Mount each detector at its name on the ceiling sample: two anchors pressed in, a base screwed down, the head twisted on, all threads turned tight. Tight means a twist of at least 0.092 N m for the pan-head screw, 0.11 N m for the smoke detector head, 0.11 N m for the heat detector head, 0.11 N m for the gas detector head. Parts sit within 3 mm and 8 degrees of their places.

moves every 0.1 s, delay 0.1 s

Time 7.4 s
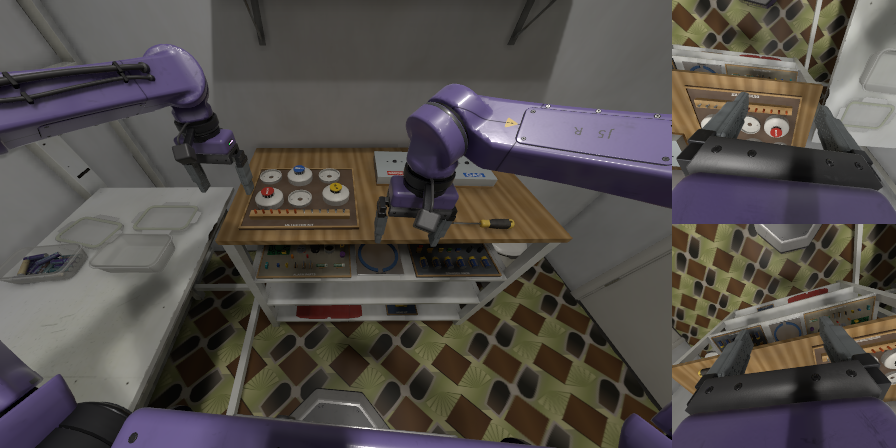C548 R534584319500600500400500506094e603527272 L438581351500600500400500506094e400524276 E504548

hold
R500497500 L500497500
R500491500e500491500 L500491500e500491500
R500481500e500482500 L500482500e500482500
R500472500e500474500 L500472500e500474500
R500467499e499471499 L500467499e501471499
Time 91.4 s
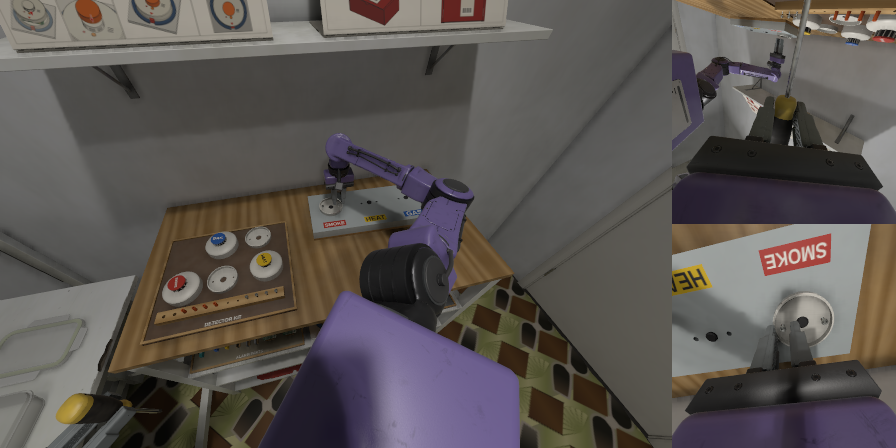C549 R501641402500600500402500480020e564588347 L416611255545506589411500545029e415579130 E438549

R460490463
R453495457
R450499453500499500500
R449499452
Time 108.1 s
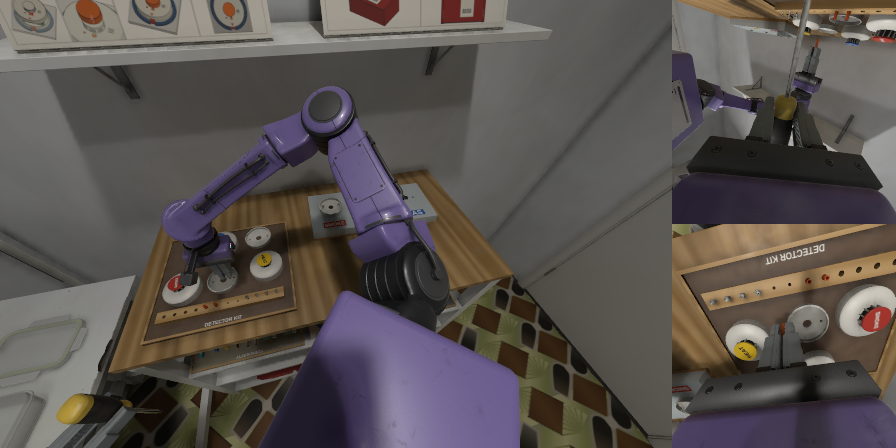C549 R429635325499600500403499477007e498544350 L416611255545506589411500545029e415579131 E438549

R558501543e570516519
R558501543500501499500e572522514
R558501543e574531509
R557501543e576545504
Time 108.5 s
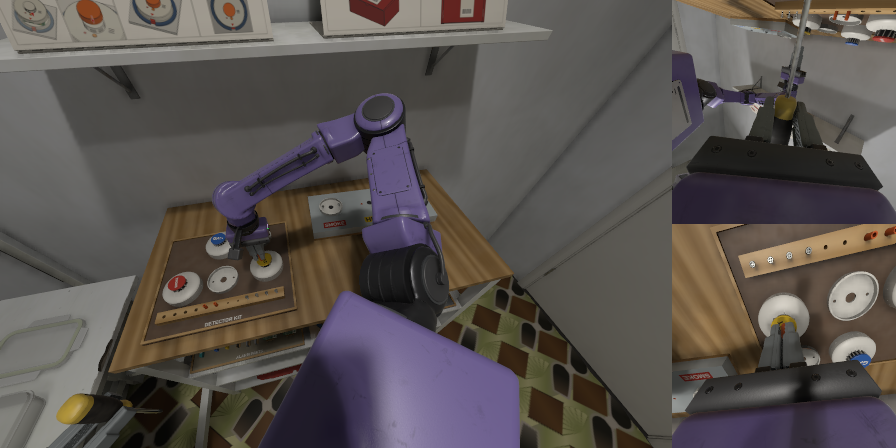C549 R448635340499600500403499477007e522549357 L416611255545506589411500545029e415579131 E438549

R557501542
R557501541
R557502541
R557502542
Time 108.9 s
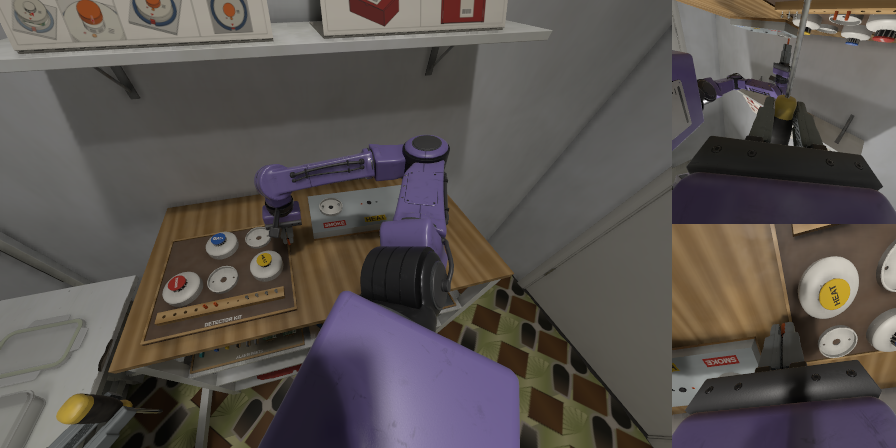C549 R466634354499600499403499478007e548568357 L416611255545506589411500545029e415579131 E438549

R557502543501501499500
R558502544
R559502543
R560502543e521526471
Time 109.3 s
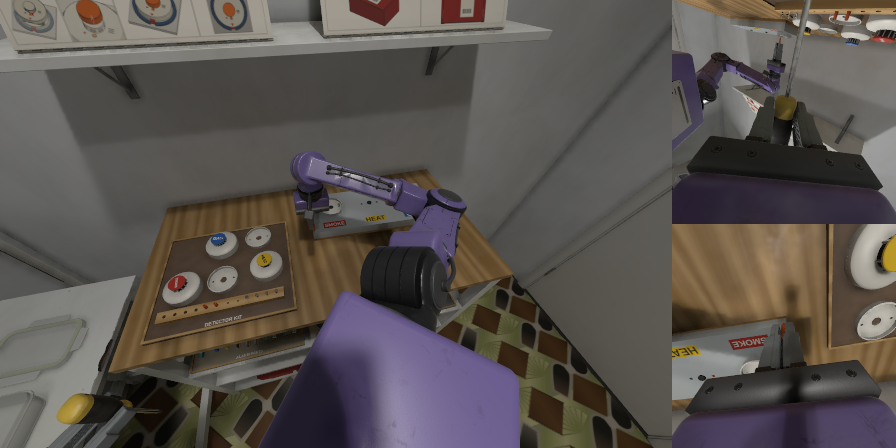C549 R484635368498600499402498478007e563595346 L416611255545506589411500545029e415579131 E438549

R559501543e516521475
R559501544500501498500e512518479
R558501544
R558501543e509504489
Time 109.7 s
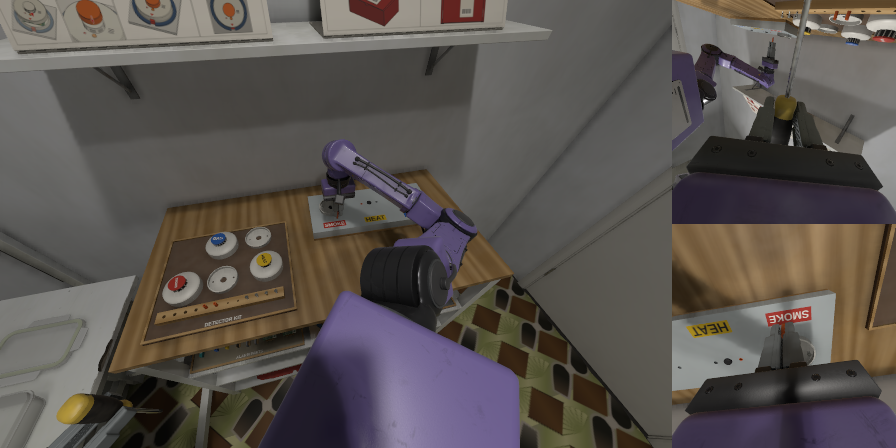C549 R503635383499600499402499479007e569603337 L416611255545506589411500545029e415579131 E438549

R558501543501501499500e507501492
R559501543
R559501543e503496499
R556503541e500496503
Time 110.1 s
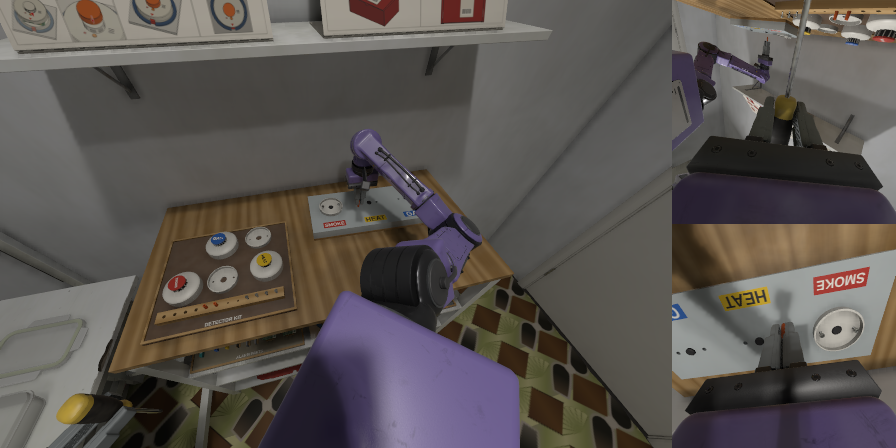C549 R522635397499600500402499479007e571605334 L416611255545506589411500545029e415579131 E438549

R550506537e497498505
R538511528e494504504
R523515517e493509501
R510515508
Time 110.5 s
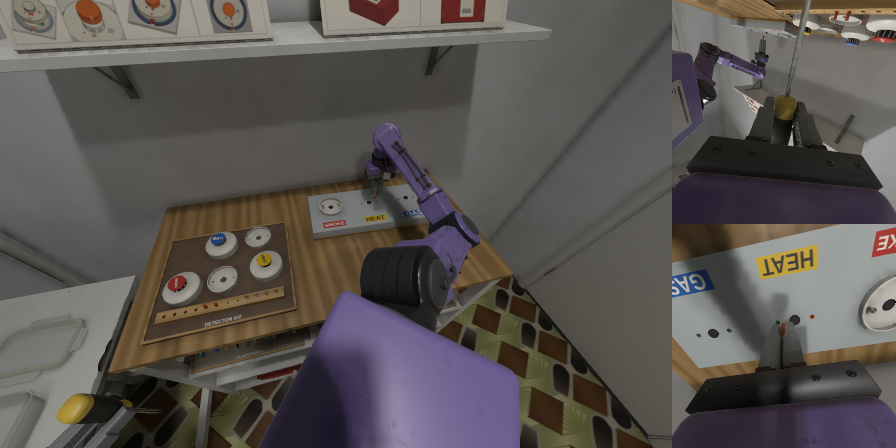C549 R537637409499600500402499480007e571604335 L416611255545506589411500545029e415579130 E438549

R503510502
hold
hold
hold
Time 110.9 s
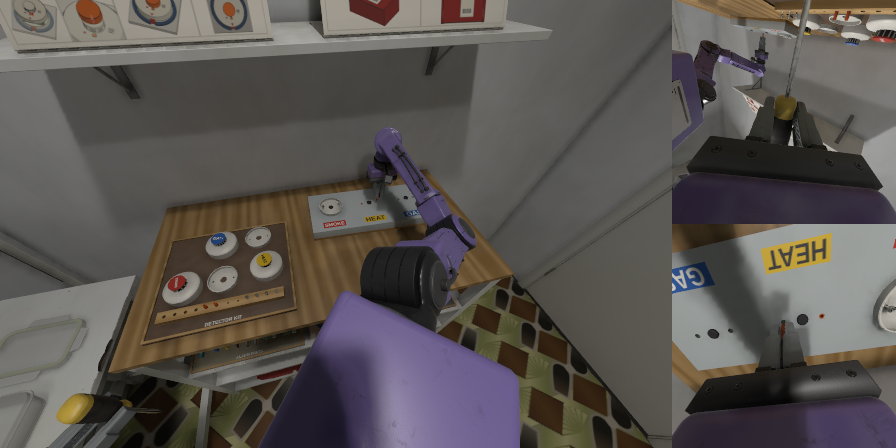C549 R539641410500600500402500480007e569606335 L416611255545506589411500545029e415579131 E438549

R501502500
R501505500
R501508499500501500500
R500508499
R500506500
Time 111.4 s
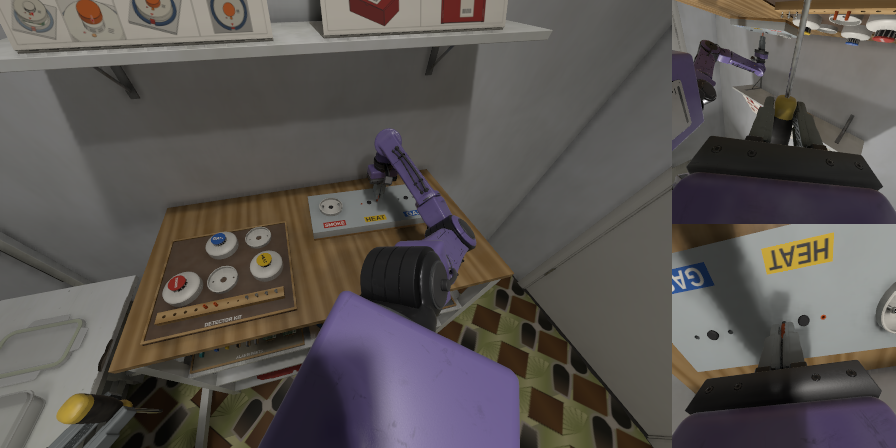C549 R539642410500600500402500480007e569607334 L416611255545506589411500545029e415579131 E438549

hold
hold
hold
R500506499
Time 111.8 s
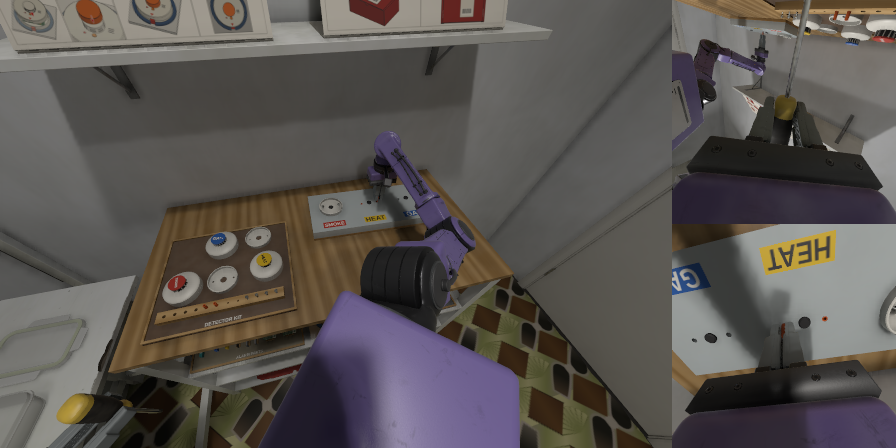C549 R539643410500600500402500480007e569607334 L416611255545506589411500545029e415579131 E438549

R500511499
R500512499
R501509500500500500510
R501504500499500500507
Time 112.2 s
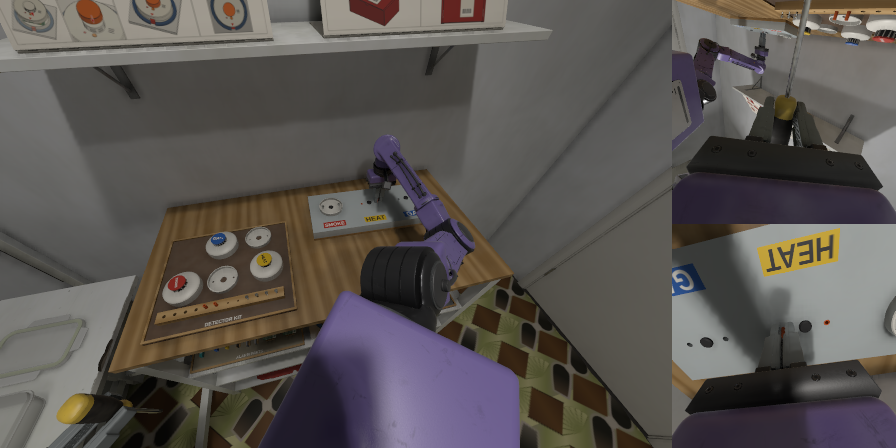C549 R539647410500600500402500480007e569608333 L416611255545506589411500545029e415579131 E438549

hold
hold
hold
hold
R500500500500500500486
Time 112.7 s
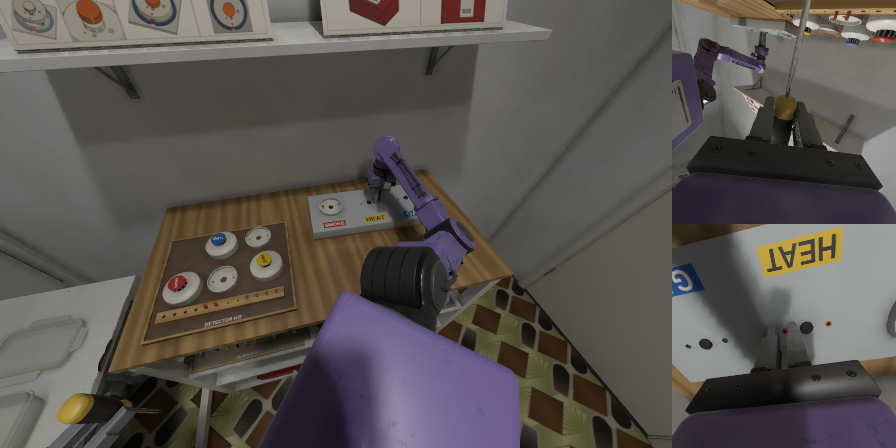C549 R539647410500600500402500480014e569608333 L416611255545506589411500545029e415579131 E438549

hold
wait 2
R500501500
R500505500e497506498
R500509500e497506498
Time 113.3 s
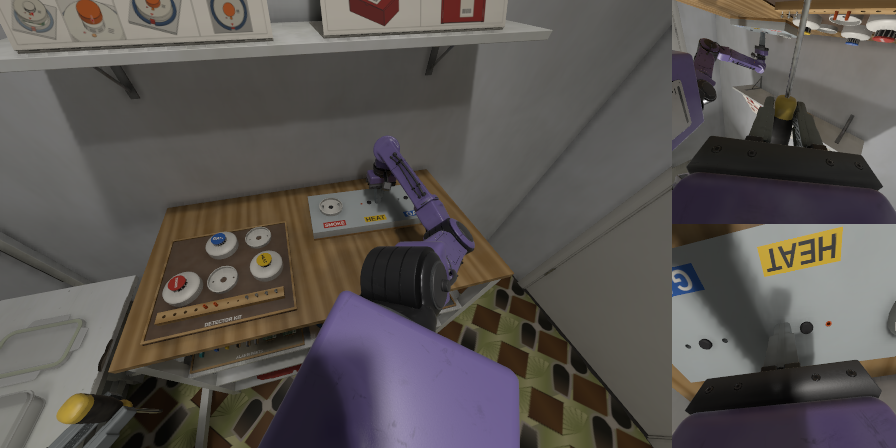C549 R539647410500600500402500480000e569608333 L416611255545506589411500545029e415579131 E438549

R500513500e499505497
R500514500e501501497
hold
R500513500499500500500
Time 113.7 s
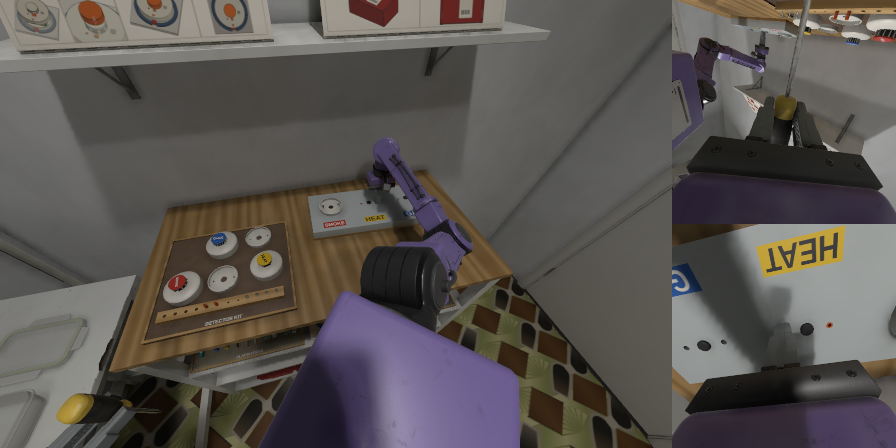C549 R539648411500600501402500480000e568609335 L416611255545505589411500545029e415579132 E438549

hold
hold
hold
R500504500
R499494500
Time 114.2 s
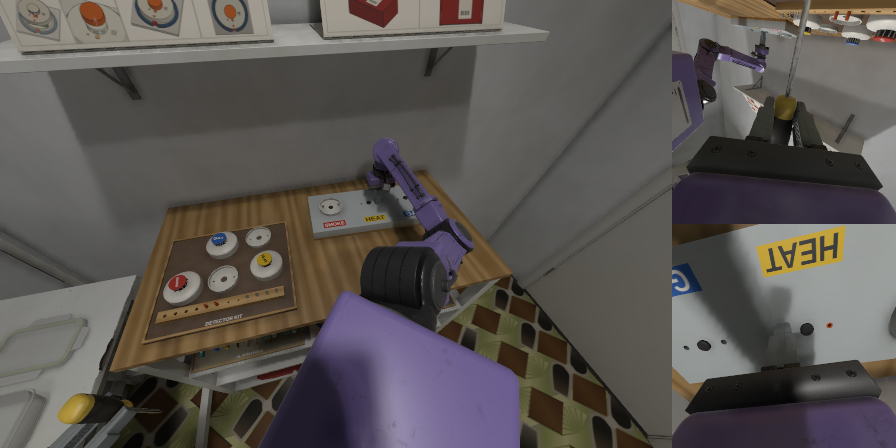C549 R539648411500600500402500480000e569609335 L416612255545505589411500545029e415579132 E438549

R493482498500501500500
R483470495501502500500e504487506
R466470488500503500500e502485508
R451479482500505500540e499485511
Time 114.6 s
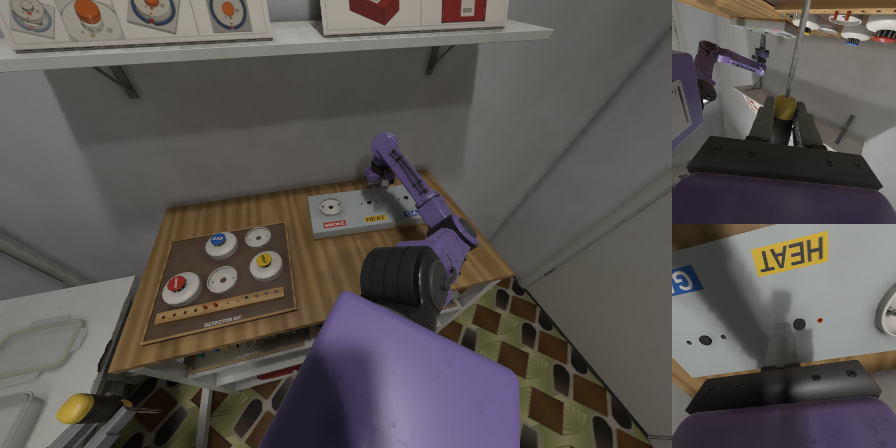C549 R536643409500600500402500482000e570606334 L416611255545506589411500545029e415579130 E438549

R440491480500505500540e496485513
R436497480500506500540e493486515
R436500480500506500540
R435500478499506501540
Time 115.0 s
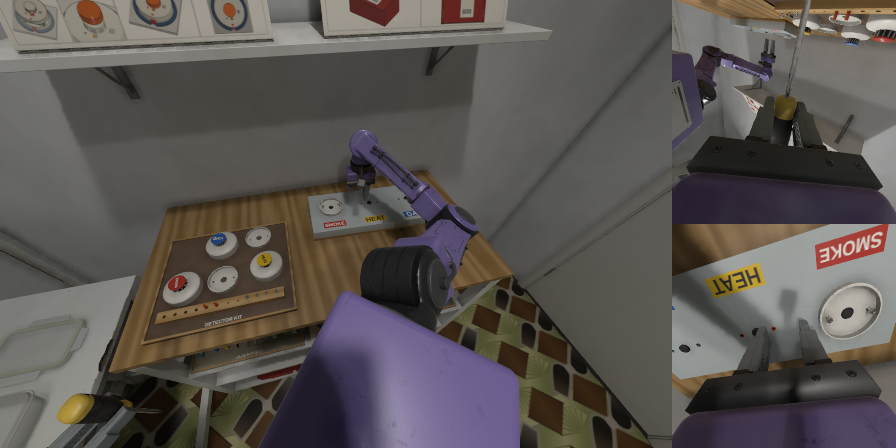C549 R517639403501600501401501488056e569601338 L416611255545506589411500545029e415579130 E438549

R435500478499506501523
R435499478500506501500e479473526
R435500479500506501500e476467527
R434500479500506501500e471459528
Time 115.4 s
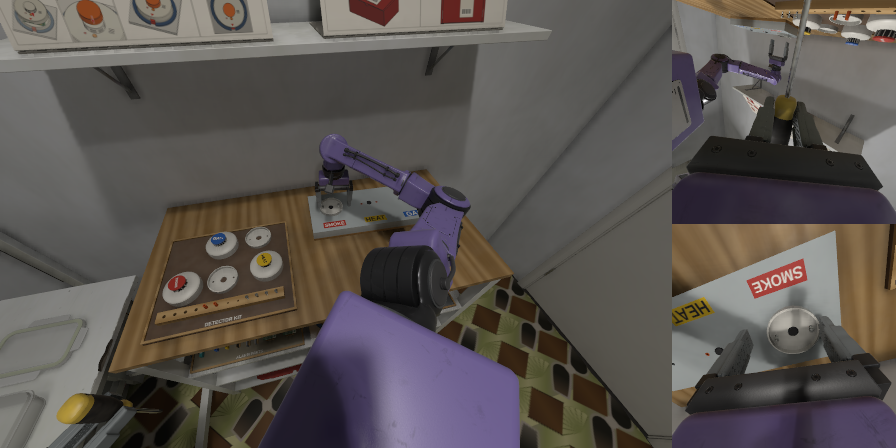C549 R495639395501600500400501495094e564593346 L416611255545506589411500545029e415579131 E438549

R435500479500506501500
R436499479500506501500
R436499479500506501500
R436499480500506501500e437432514
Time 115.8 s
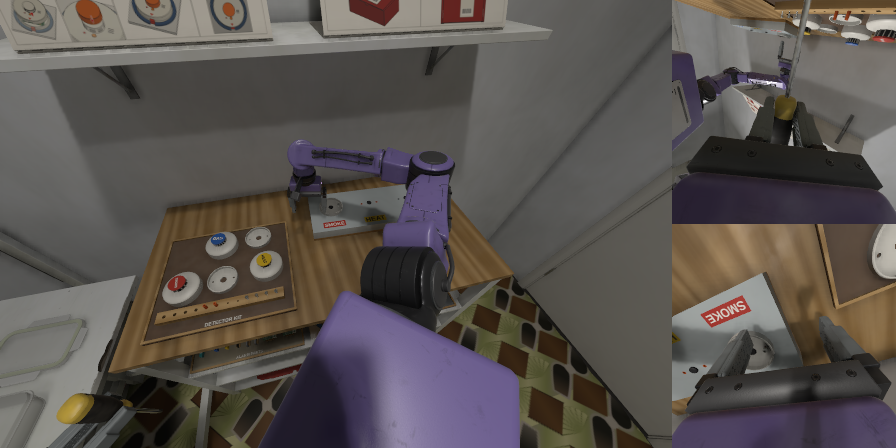C549 R474639388501600500400501502094e552576355 L416611255545506589411500545029e415579130 E438549

R435499480500505501500e432449508
R433500480500505501500
R433500479500506501500
R434500479500506502500
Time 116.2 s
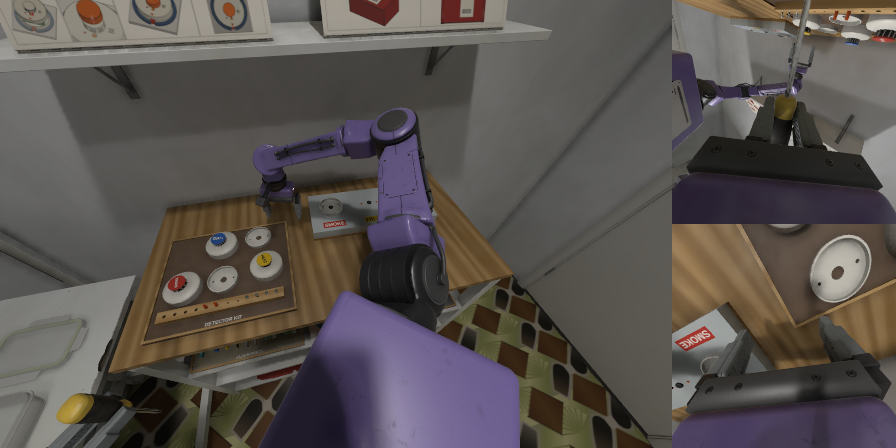C549 R453639381501600500400501508094e531556359 L416611255545506589411500545029e415579131 E438549

R440501480500505502500
R448502482500504502500
R463506487500503501500
R478509493
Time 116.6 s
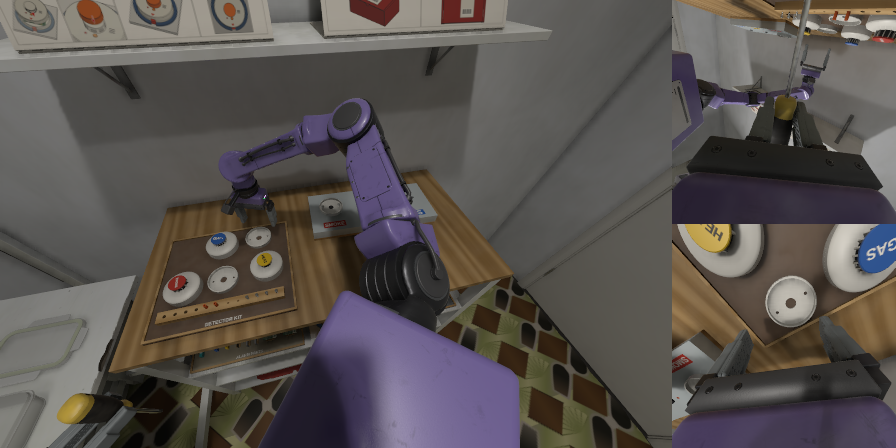C549 R434639374501600500401501514094e510551356 L416611255545506589411500545029e415579131 E438549

R491508498e491506499
R497505500
hold
hold
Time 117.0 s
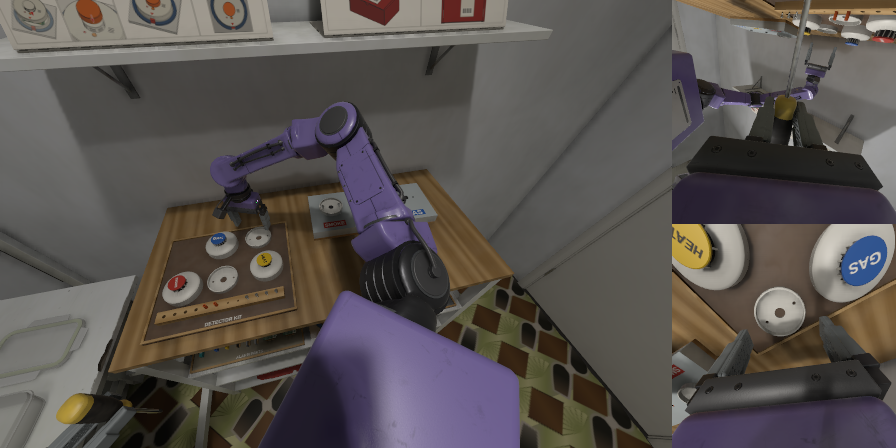C549 R430642373500600500401500515094e504552355 L416611255545506589411500545029e415579130 E438549

hold
R503503497
R506507494
R506515494
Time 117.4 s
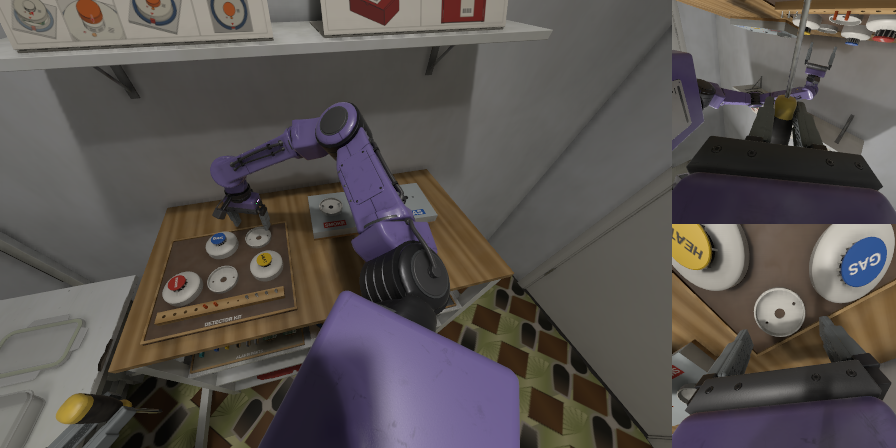C549 R430642373500600500401500515094e504552355 L416611255545506589411500545029e415579131 E438549

R503522496
R501527499
R500528500
R500524500
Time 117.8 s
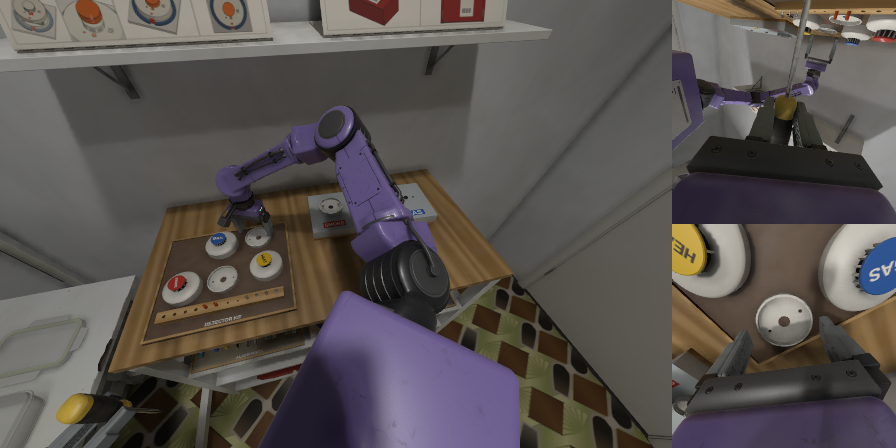C549 R431649371500600500401500515094e503554356 L416611255545506589411500545029e415579131 E438549

R500520500e496510501
R501513500e497510502
R500508500
hold
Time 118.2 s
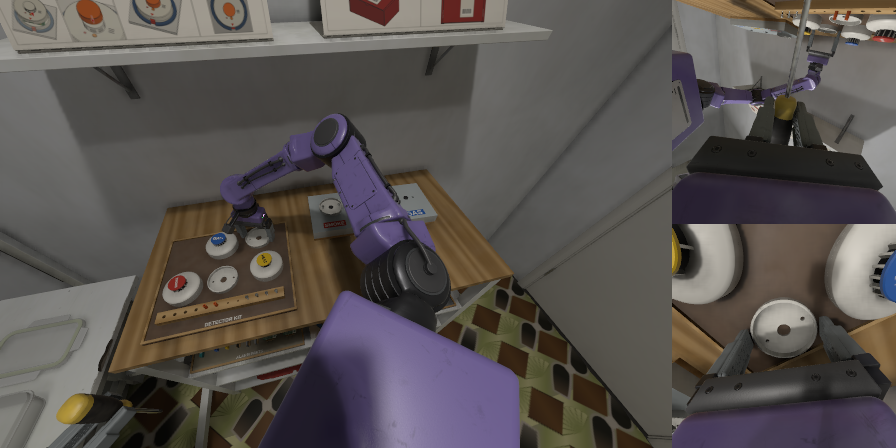C549 R431656371500600500401500515094e501557356 L416611255545506589411500545029e415579131 E438549

hold
hold
R500500500500500500460
R500500500500500500460
R500500500500500500460
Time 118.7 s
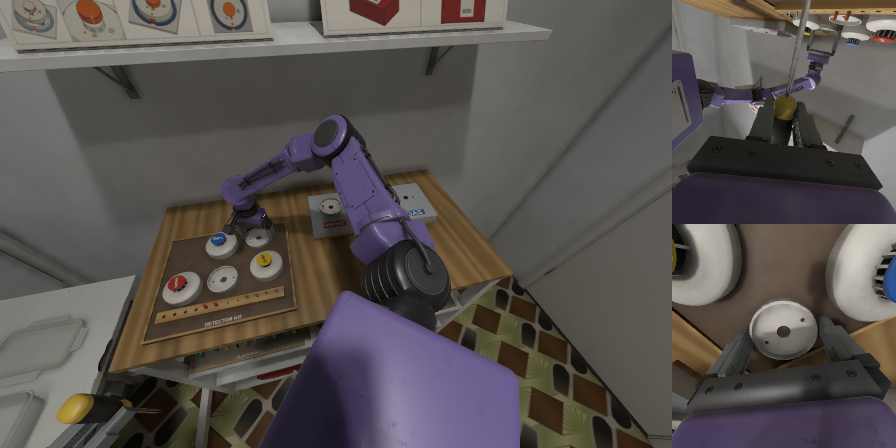C549 R431656371500600500401500515087e501558356 L416611255545506589411500545029e415579131 E438549

R500500500500500500490
R501497500500500500490
R501482500500500500490
R502465500
R509452503
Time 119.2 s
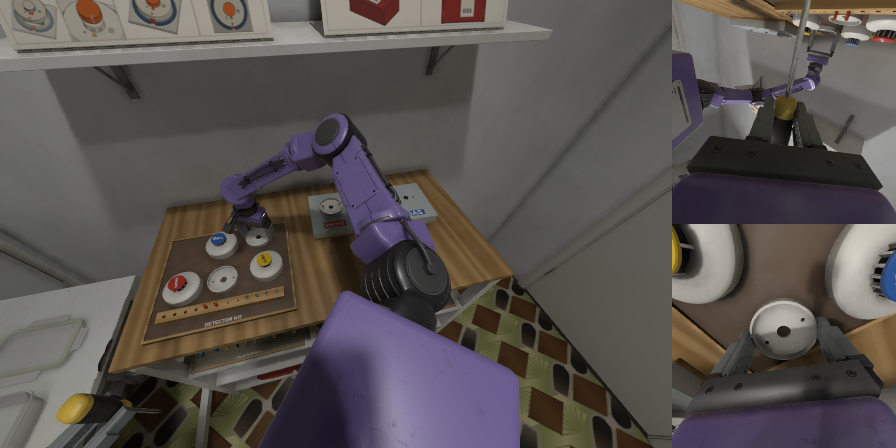C549 R431654371500600500401500515086e502557356 L416611255545506589411500545029e415579130 E438549

R520450507500501500500e534481503
R538462514
R552477519500502500500
R563491523500502499500
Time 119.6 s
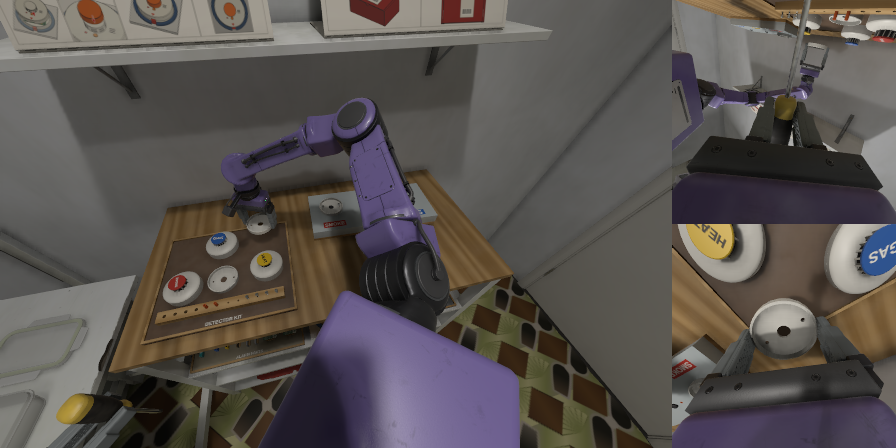C549 R439639375499600500401499516086e512551357 L416611255545506589411500545029e415579131 E438549

R566498523500502499500e568520504
R567500523500502499500e569533501
R567501523500502499500e572551496
R566501522499502499500e568572489
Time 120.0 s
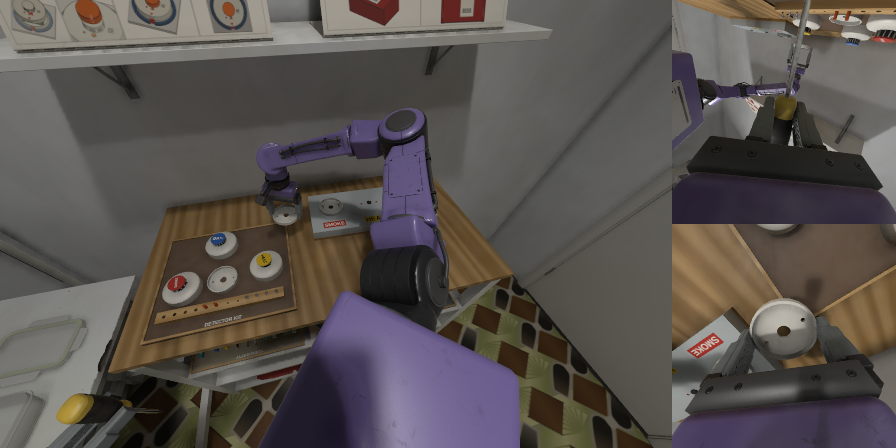C549 R460637382499600500402499518086e534556359 L416611255545506589411500545029e415579131 E438549

R565502522e559587481
R565503522500502499500e546585474
R567503524e536569470
R569502524501503498500e530550470
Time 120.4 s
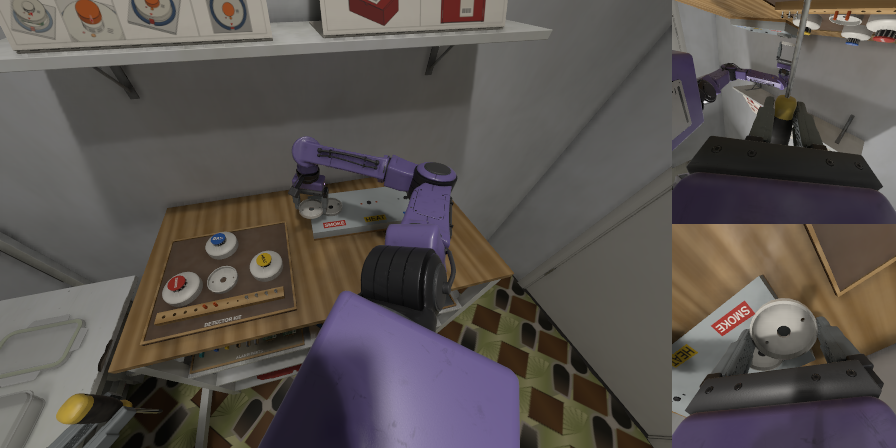C549 R481637390498600499402498520086e555582354 L416611255545506589411500545029e415579130 E438549

R569501524e525537472
R569501524500502498500e521528474
R568501524500502499500e517523477
R568501524500503499500e514518479
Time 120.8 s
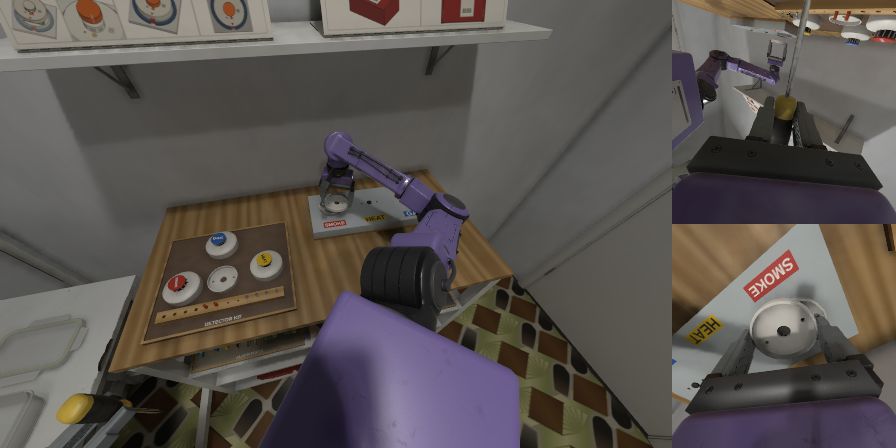C549 R503637398499600500402499522086e564597344 L416611255545506589411500545029e415579131 E438549

R567502523e511515482
R562504521e507512486
R554507518500502499500e504511489
R537512513
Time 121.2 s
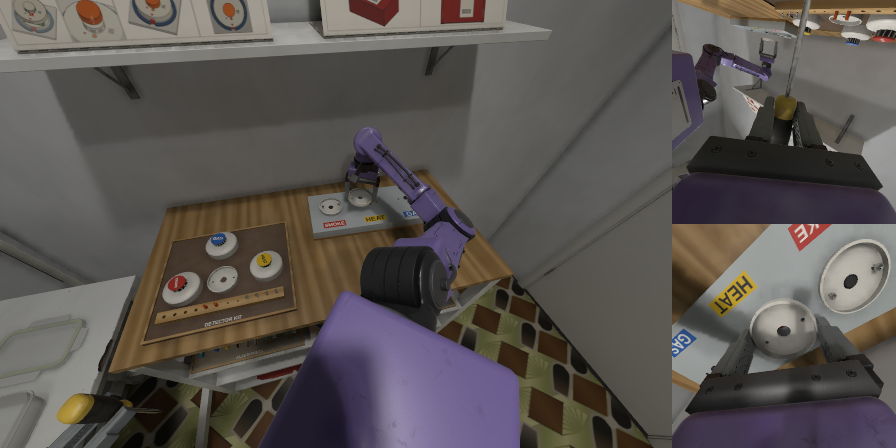C549 R524638406499600500403499524086e568603338 L416611255545506589411500545029e415579131 E438549

R522514508
R509512503
hold
hold
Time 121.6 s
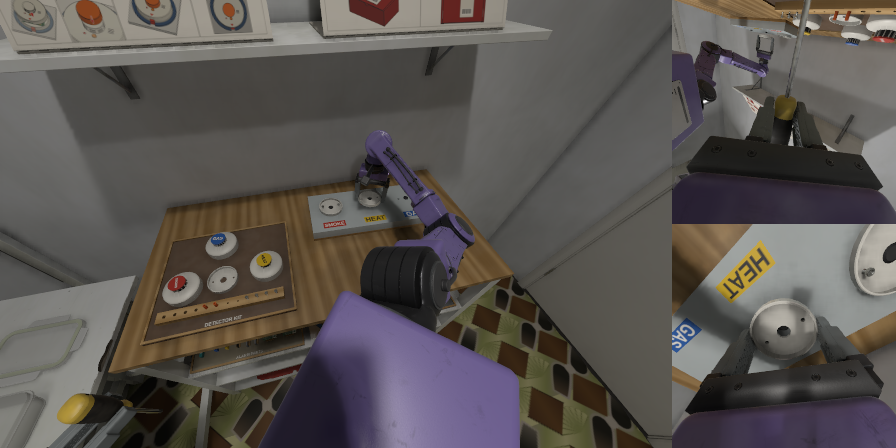C549 R531642408499600500403499525086e569606335 L416611255545506589411500545029e415579130 E438549

hold
R501505500
R501510501
R501513501
R500512500
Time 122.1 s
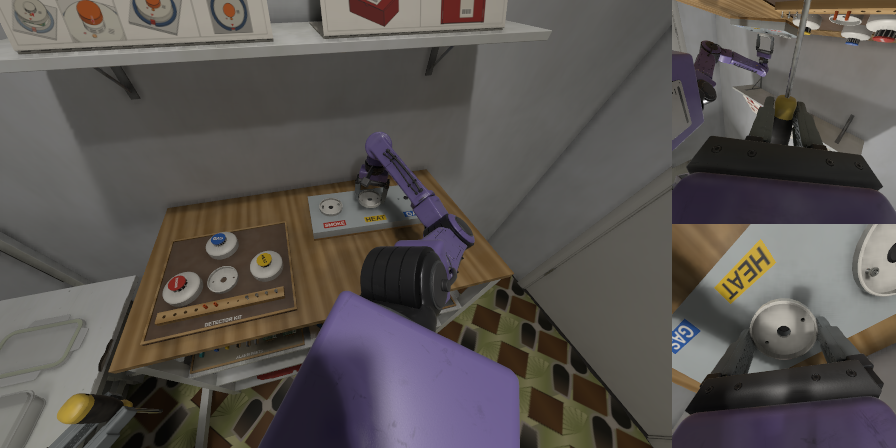C549 R532644409499600500403500525086e568607335 L416611255545506589411500545029e415579131 E438549

R500509500e497507498
R500507500
hold
hold
